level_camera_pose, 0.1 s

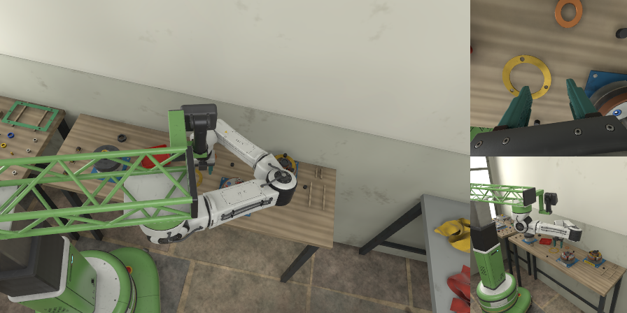R -15 1247 717, 0 100 -1, 99 0 11, 57. Base. Camera 1313, 8 84 54, 100 -10 0
R496812429500600499599500511057 B500500500

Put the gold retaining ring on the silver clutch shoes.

R495815430500600500599500511057
